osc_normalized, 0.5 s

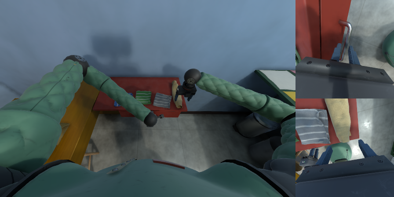R 573 -253 865, 0 0 -100, -1 -100 0, 83. L 508 -20 691, 47 -1 -88, -88 1 -47, 24. Base. Head 0 52. Camera 137 -4 1434, 61 0 -79, 0 -100 0

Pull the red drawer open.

[0.000, 0.000, 0.000, 0.000, 0.000, 0.000, -0.50, 0.034, 0.000, -0.067, 0.000, 0.000, 0.000, 0.57, 0.000, 0.000, 0.000, 0.000, 0.000]
